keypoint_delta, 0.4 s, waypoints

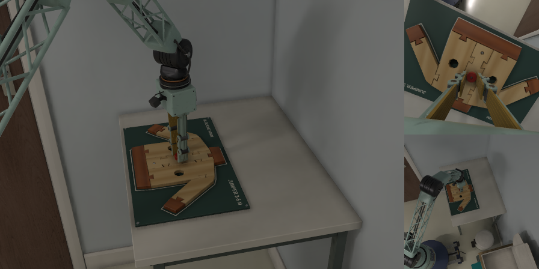R -101 852 1267, 0 100 -1, -46 0 89, 32. Base. Camera 903, -2 53 85, 100 3 0

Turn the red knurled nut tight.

R500499500488500503513500498 B500500500
